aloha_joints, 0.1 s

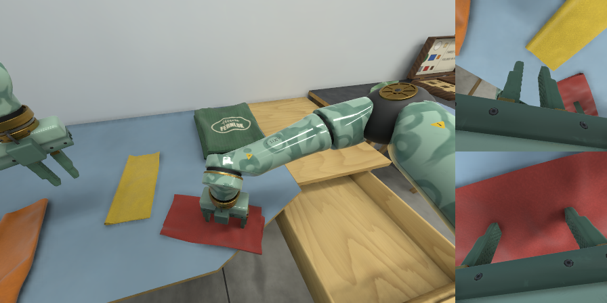R joints 108 10 -115 109 -114 78 89, 396 -9 835, 1 0 -100, -23 -97 0, 90. L joints 96 70 -68 117 146 -134 -46, 432 339 1012, 0 -1 -100, 60 -80 1, 22. Torso joints 260. Base. Head -3 43. Camera 182 -4 1300, 73 -4 -68, -5 -100 0
[1.680, 1.213, -1.193, 2.034, 2.552, -2.340, -0.802, 0.20, 1.878, 0.183, -2.000, 1.902, -1.984, 1.360, 1.550, 0.82, 0.260, 0.000, 0.000, 0.000, -0.053, 0.750]

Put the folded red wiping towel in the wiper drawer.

[1.681, 1.211, -1.194, 2.032, 2.552, -2.341, -0.801, 0.20, 1.869, 0.186, -1.996, 1.894, -1.992, 1.377, 1.631, 0.82, 0.260, 0.000, 0.000, 0.001, -0.056, 0.750]
